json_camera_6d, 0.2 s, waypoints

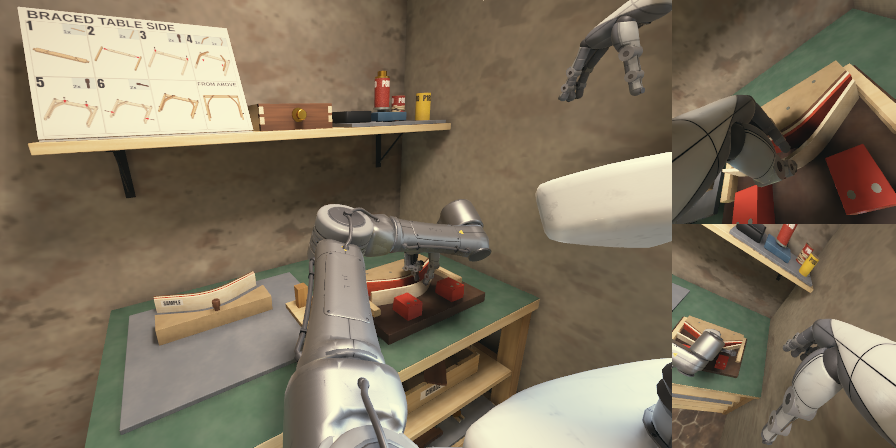R 477 -243 572, 3 95 31, -20 -30 93, 104, tips 9 -10 133, 25 112 135, 7 113 135, -11 113 131. L 243 154 895, 2 95 31, 64 23 -74, 5, tips 16 -36 134, 17 -65 135, 7 -48 77, -11 -44 70. Base. Camera 525, -3 -95 -32
{"right": {"position": [0.477, -0.243, 0.572], "rotation": [-0.980, 0.088, -0.178, -0.196, -0.301, 0.933], "gripper": 0.104, "thumb": [0.009, -0.010, 0.133], "index": [0.025, 0.112, 0.135], "middle": [0.007, 0.113, 0.135], "ring": [-0.011, 0.113, 0.131]}, "left": {"position": [0.243, 0.154, 0.895], "rotation": [0.769, -0.216, 0.602, 0.639, 0.226, -0.735], "gripper": 0.005, "thumb": [0.016, -0.036, 0.134], "index": [0.017, -0.065, 0.135], "middle": [0.007, -0.048, 0.077], "ring": [-0.011, -0.044, 0.070]}, "base": [0.000, 0.000, 0.000]}

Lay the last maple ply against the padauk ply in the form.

{"right": {"position": [0.476, -0.243, 0.572], "rotation": [-0.980, 0.089, -0.177, -0.196, -0.301, 0.933], "gripper": 0.104, "thumb": [0.009, -0.010, 0.133], "index": [0.025, 0.112, 0.135], "middle": [0.007, 0.113, 0.135], "ring": [-0.011, 0.113, 0.131]}, "left": {"position": [0.249, 0.153, 0.879], "rotation": [0.826, -0.201, 0.527, 0.563, 0.246, -0.789], "gripper": 0.004, "thumb": [0.016, -0.035, 0.134], "index": [0.016, -0.066, 0.135], "middle": [0.007, -0.048, 0.079], "ring": [-0.011, -0.044, 0.070]}, "base": [0.000, 0.000, 0.000]}
